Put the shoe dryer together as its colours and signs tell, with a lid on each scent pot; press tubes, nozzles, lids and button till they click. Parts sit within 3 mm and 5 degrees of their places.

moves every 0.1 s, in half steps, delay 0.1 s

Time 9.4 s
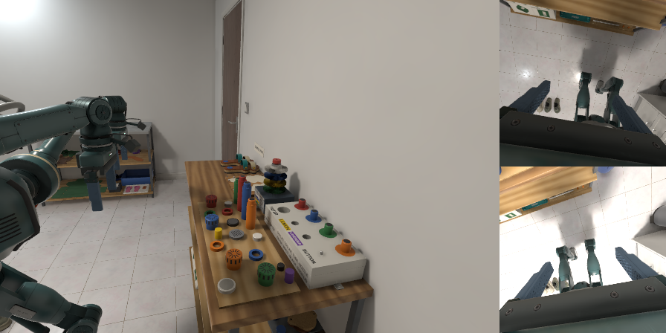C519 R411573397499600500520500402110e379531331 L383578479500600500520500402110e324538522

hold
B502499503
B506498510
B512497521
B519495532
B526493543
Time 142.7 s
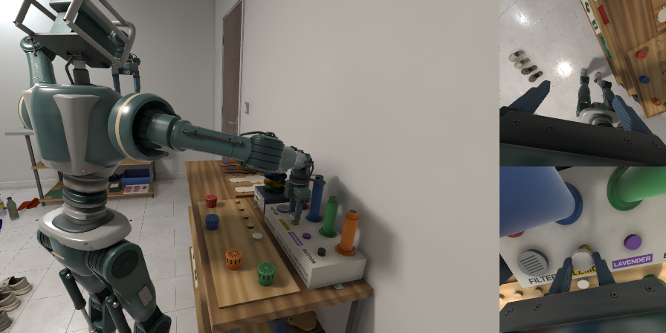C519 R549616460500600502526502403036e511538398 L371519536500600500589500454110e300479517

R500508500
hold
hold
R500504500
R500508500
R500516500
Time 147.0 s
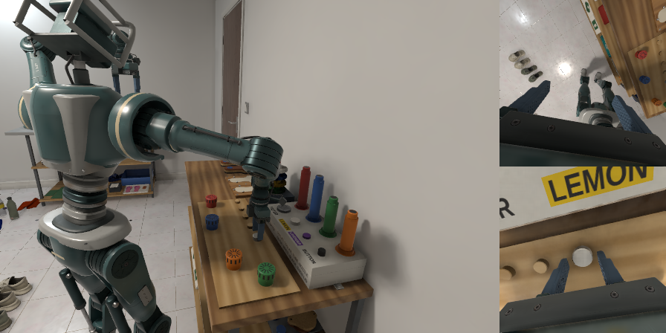C519 R515636458499600501526502403050e510540394 L371519536500600500589500454110e300479517

R500514502
hold
R500502498
R500500500500500500473
R500500500
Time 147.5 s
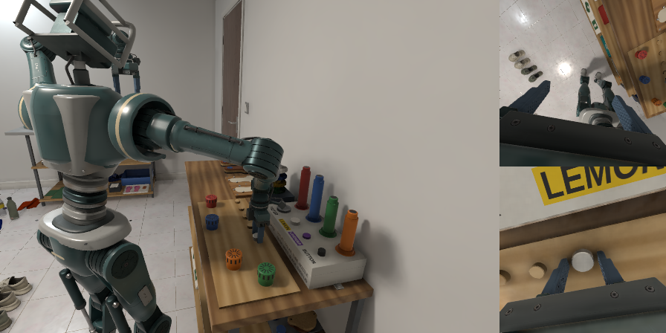C519 R515639458499600502526502403050e510541396 L371519536500600500589500454110e300479517

hold
hold
hold
hold
R500496500
R504474497
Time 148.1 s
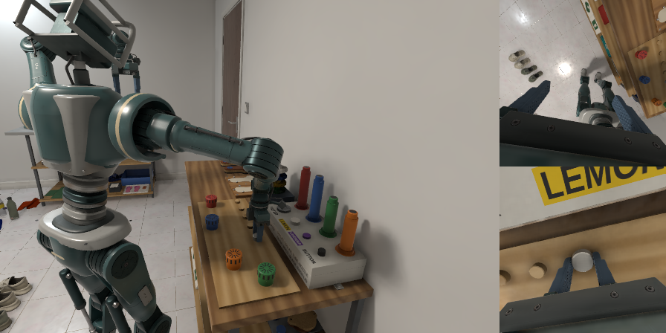C519 R515639458499600502526502403035e510541396 L371519536500600500589500454110e300479517

R510446497
R528424486
R549418474
R569428463
R583446459
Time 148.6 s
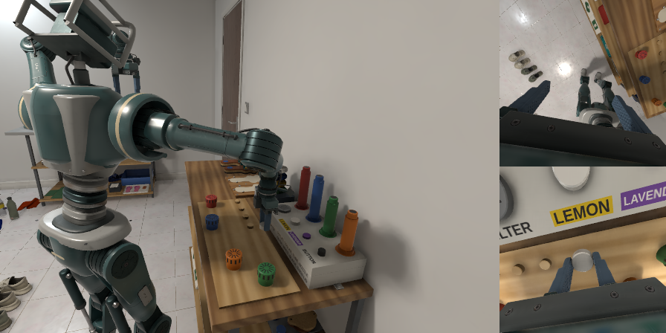C519 R522622455500600502526502403035e508535389 L371519536500600500589500454110e300479517

R592464456
R596480451
R596490451
R592496452
R571500463
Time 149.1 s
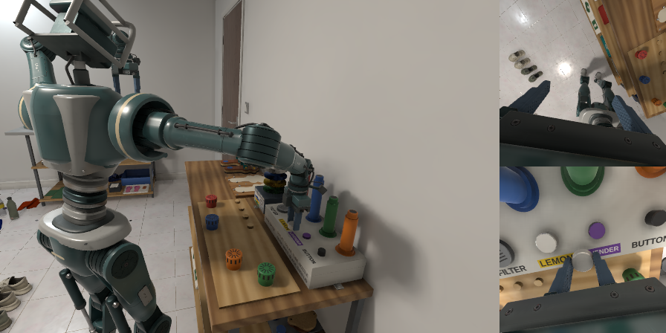C519 R547615442499600502526502403035e507531385 L371519536500600500589500454110e300479517

R547506477
R525510488
R510512497
R500510500
hold
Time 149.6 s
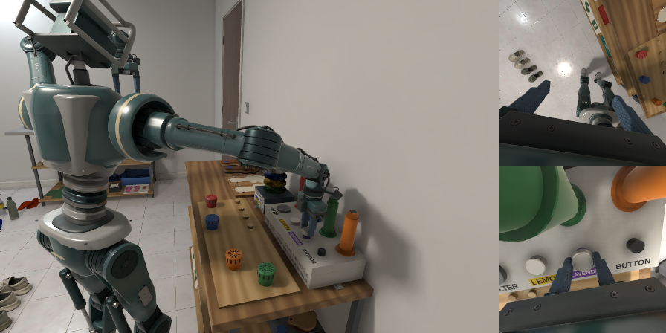C519 R556617438500600502526502403035e508533387 L371519536500600500589500454110e300479517

hold
hold
R500502500
R500508502
R500516502
R500524500
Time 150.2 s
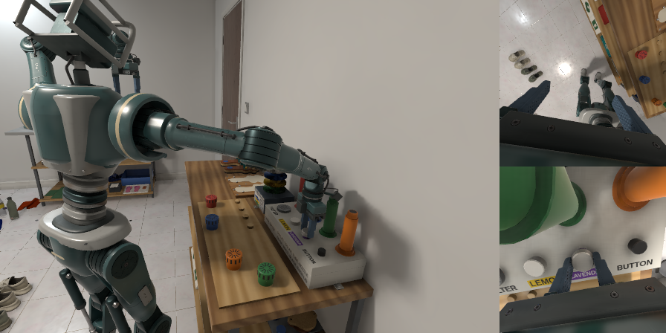C519 R556619438500600502526502403035e508533388 L371519536500600500589500454110e300479517

R500528498
R500528498
R498536498
R498542498
R498534498
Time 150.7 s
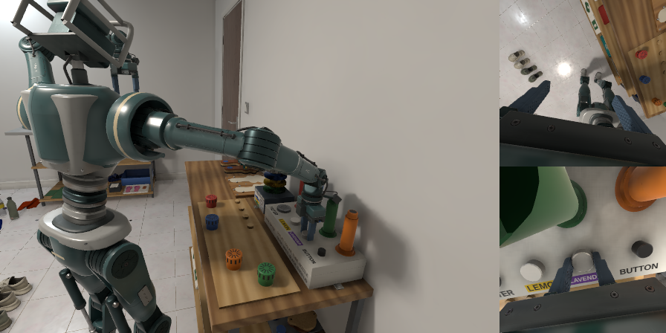C519 R556621438501600503526502403036e508534389 L370519536501600500589499454110e300479517

R498518498
R498508498
R498500498
R498498498
hold
